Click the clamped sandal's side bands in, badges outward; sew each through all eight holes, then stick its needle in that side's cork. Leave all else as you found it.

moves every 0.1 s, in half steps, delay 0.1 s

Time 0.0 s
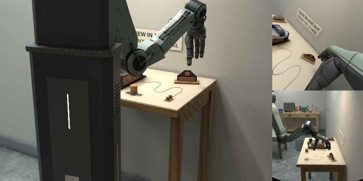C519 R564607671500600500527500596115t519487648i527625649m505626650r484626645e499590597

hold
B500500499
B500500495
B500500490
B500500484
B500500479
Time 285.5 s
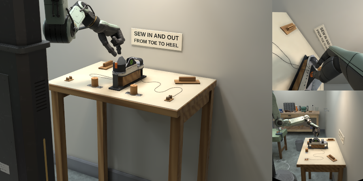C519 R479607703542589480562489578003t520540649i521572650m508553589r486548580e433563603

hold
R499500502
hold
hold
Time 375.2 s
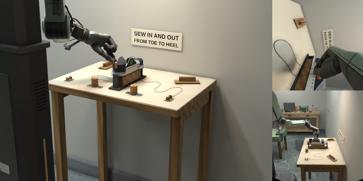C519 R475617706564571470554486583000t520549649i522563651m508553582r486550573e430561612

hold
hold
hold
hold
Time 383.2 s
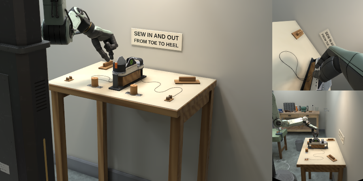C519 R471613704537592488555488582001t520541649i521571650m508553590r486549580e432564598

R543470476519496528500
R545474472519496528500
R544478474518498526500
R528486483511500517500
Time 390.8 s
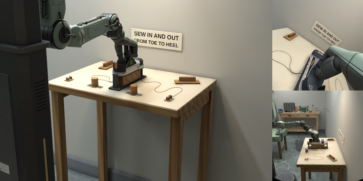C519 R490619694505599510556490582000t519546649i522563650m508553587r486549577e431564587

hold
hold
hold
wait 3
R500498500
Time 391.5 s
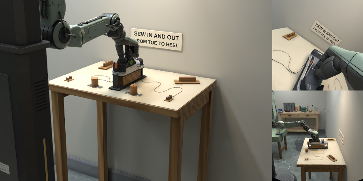C519 R491619693505599509556490582000t519546649i522563650m508553587r486549577e431564587

hold
hold
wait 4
R500498500
hold
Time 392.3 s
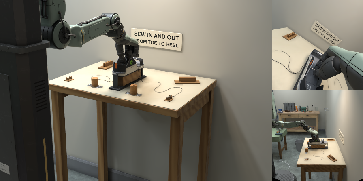C519 R491619693505599509556490582000t519546649i522563650m508553587r486549577e431564587

R500498500
hold
hold
hold
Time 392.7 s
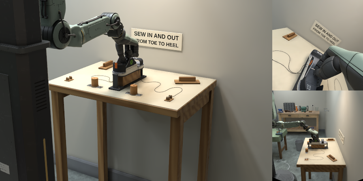C519 R491618693505599509556490582000t519546649i522563650m508553587r486549577e431564587

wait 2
R504500497
R506500497
R506500497
R504500497
hold
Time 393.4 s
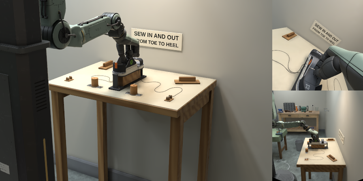C519 R492618693505599509556490582000t519546649i522563650m508553587r486549577e431564587

hold
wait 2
R499500502
hold
R497500501
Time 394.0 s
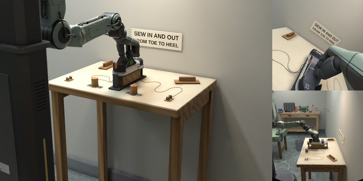C519 R492618693505599509556490582000t519546649i522563650m508553587r486549577e431564587

hold
R500500500
hold
hold
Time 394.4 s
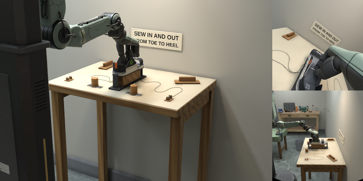C519 R492618693505599509556490582000t519546649i522563650m508553587r486549577e431564587

hold
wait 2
R497500501
hold
hold
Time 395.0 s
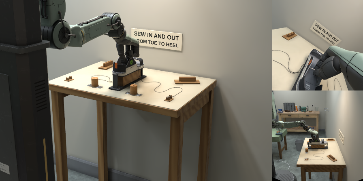C519 R492618693505599509556490582000t519546649i522563650m508553587r486549577e431564587

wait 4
R497502501
R496502503
hold
hold
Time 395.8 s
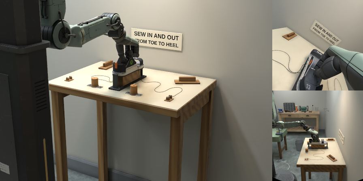C519 R491619693505599509556490582000t518546649i522564651m508553587r486549577e431564587

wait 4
R500500500
R503502499
R503502499
R501500498
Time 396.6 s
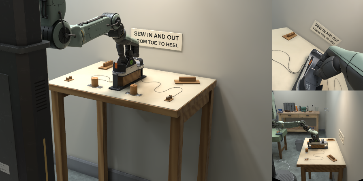C519 R492619693505599509556490582000t518546649i522563650m508553587r486549577e431564587

R501500498
hold
hold
hold
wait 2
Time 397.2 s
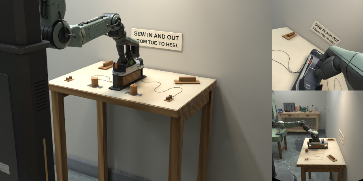C519 R492619693505599509556490582000t519546649i522563650m508553587r486549577e431564587

R500498500
hold
R500498500
hold
hold
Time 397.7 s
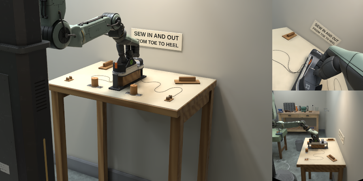C519 R492619693505599509556490582000t519546649i522563650m508553587r486549577e431564587

hold
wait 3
R502500501
R501500503
R503498504
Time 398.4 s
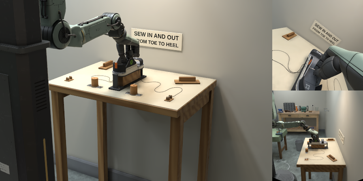C519 R492618693505599509556490582000t519546649i522563650m508553587r486549577e431564587

hold
hold
hold
hold
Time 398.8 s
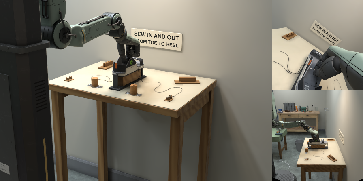C519 R492618693505599509556490582000t519546649i522563650m508553587r486549577e431564587

hold
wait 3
R502500501
R503500499
R501500494503500499500
